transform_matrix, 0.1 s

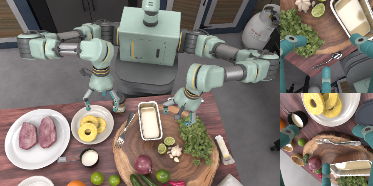R 420 -149 187, 34 0 -94, -57 80 -21, 102, tips 0 -60 146, 51 29 147, -51 29 147. L 434 158 212, 2 -10 -99, 10 -99 11, 82, tips 0 54 147, 40 -23 147, -40 -23 147. Camera 845 38 1019, -51 -5 -86, -12 99 2
right matrix: -0.748 -0.570 0.340 0.420 -0.606 0.795 -0.002 -0.149 -0.269 -0.207 -0.941 0.187; gripper: 0.102; thumb: 0.000 -0.060 0.146; index: 0.051 0.029 0.147; middle: -0.051 0.029 0.147
left matrix: 0.995 0.096 0.025 0.434 0.098 -0.990 -0.104 0.158 0.014 0.106 -0.994 0.212; gripper: 0.082; thumb: 0.000 0.054 0.147; index: 0.040 -0.023 0.147; middle: -0.040 -0.023 0.147

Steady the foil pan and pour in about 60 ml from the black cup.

right matrix: -0.610 -0.667 0.427 0.452 -0.739 0.674 -0.004 -0.157 -0.285 -0.318 -0.904 0.181; gripper: 0.106; thumb: 0.000 -0.061 0.146; index: 0.053 0.031 0.146; middle: -0.053 0.030 0.146
left matrix: 0.991 0.130 0.036 0.443 0.134 -0.980 -0.147 0.145 0.016 0.150 -0.989 0.203; gripper: 0.084; thumb: 0.000 0.050 0.147; index: 0.043 -0.025 0.147; middle: -0.043 -0.025 0.147
